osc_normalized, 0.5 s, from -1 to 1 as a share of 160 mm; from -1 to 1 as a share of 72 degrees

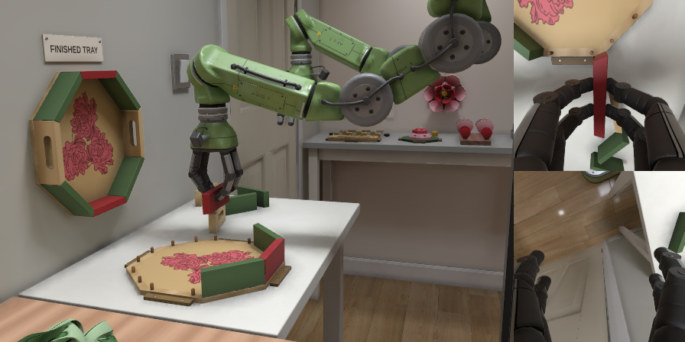R 474 -223 203, 0 0 -100, 34 94 0, 126, tips 18 -74 147, 18 74 147, -18 74 147, -18 -74 147. L 523 257 96, -1 -1 -100, 100 -2 -1, 7, tips 19 12 146, 18 -11 146, -18 -11 146, -18 12 146. Base. Camera 77 1211 351, 34 -92 -20, -94 -35 -2

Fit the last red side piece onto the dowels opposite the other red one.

[0.001, 0.002, 0.000, 0.000, 0.000, 0.000, -1.00, 0.000, 0.000, 0.000, 0.000, 0.000, 0.000, 0.000, 0.000, 0.000, 0.000, 0.000, 0.000, 0.344, 0.681, -0.029, -0.001, 0.001, 0.016, 1.00, 0.000, 0.000, 0.000, 0.000, 0.000, 0.000, 0.000, 0.000, 0.000, 0.000, 0.000, 0.000, 0.000, 0.000, 0.000]
